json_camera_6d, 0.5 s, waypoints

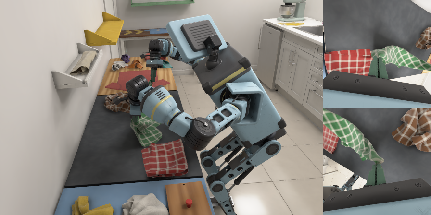R -55 -173 1622, -10 99 10, -63 -14 77, 2. L -120 53 1197, -11 67 73, -1 -74 67, 2. Base. Camera 1600, -4 -88 -46
{"right": {"position": [-0.055, -0.173, 1.622], "rotation": [-0.771, -0.019, -0.636, -0.628, -0.142, 0.765], "gripper": 0.002}, "left": {"position": [-0.120, 0.053, 1.197], "rotation": [-0.994, -0.068, -0.087, -0.008, -0.739, 0.674], "gripper": 0.002}, "base": [0.000, 0.000, 0.000]}

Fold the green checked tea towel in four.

{"right": {"position": [-0.100, -0.134, 1.648], "rotation": [-0.771, -0.018, -0.637, -0.628, -0.146, 0.764], "gripper": 0.000}, "left": {"position": [-0.166, 0.091, 1.223], "rotation": [-0.993, -0.069, -0.091, -0.011, -0.737, 0.676], "gripper": 0.000}, "base": [0.000, 0.000, 0.000]}
